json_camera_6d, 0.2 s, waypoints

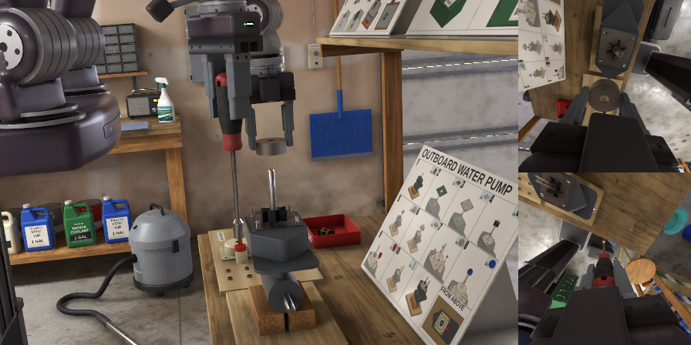R -40 -85 807, 6 97 23, 68 13 -72, 32. L 21 -58 1111, 8 97 24, -99 11 -12, 56. Base. Camera 533, -7 -97 -23
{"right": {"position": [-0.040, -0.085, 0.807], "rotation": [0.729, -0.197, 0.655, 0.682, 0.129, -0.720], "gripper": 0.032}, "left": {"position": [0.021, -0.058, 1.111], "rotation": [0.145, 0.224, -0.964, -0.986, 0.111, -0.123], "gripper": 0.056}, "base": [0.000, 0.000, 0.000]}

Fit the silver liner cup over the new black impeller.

{"right": {"position": [-0.040, -0.085, 0.807], "rotation": [0.729, -0.197, 0.655, 0.682, 0.131, -0.720], "gripper": 0.023}, "left": {"position": [0.018, -0.049, 1.064], "rotation": [0.143, 0.216, -0.966, -0.987, 0.109, -0.122], "gripper": 0.046}, "base": [0.000, 0.000, 0.000]}
